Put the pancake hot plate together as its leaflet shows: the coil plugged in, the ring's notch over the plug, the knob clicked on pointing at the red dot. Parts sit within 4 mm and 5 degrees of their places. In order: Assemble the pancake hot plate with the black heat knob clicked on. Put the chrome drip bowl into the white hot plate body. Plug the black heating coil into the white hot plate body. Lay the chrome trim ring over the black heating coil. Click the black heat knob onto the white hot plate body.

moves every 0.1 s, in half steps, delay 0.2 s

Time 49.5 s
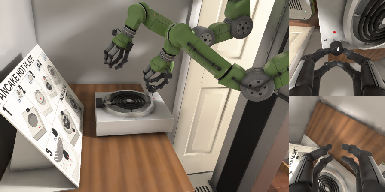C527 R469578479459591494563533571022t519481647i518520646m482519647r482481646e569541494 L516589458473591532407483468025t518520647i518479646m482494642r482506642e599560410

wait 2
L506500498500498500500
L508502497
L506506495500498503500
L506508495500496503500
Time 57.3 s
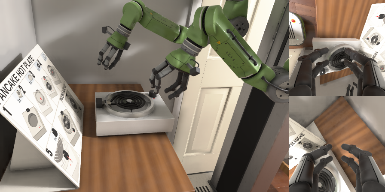C527 R464575469457590490531525592022t519481647i518519646m482519647r482481646e564539491 L522573408460592502413463469042t518529647i518471647m482472646r482528647e612556402

hold
hold
hold
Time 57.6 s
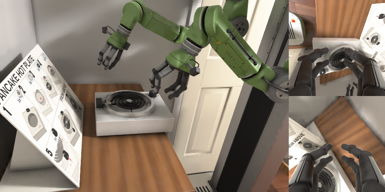C527 R464575469457590490531525592022t519481647i518519646m482519647r482481646e564539491 L522573408460592502413463469042t518529647i518471647m482472646r482528647e612556402

done
